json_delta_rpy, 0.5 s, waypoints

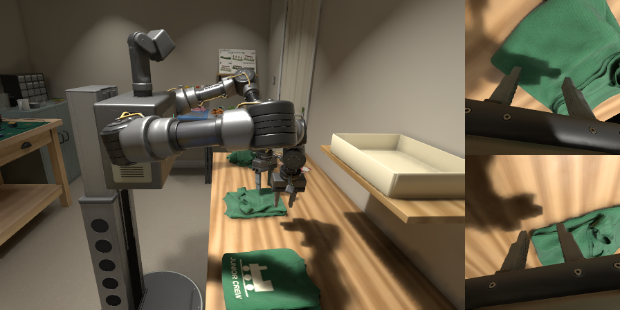R 543 -118 94, -2 22 -97, -100 0 2, 42. L 509 78 68, 2 -9 -100, -78 -62 4, 62. Base. Camera 308 -908 566, 6 94 -34, 100 -5 2

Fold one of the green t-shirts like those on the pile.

{"right": {"position": {"x": 4.2, "y": 32.9, "z": -14.6}, "rotation": {"roll": 0.0, "pitch": 0.5, "yaw": 0.0}, "grip": 0.37}, "left": {"position": {"x": 23.5, "y": 22.6, "z": 1.6}, "rotation": {"roll": -3.0, "pitch": -2.1, "yaw": -19.4}, "grip": 0.45}}
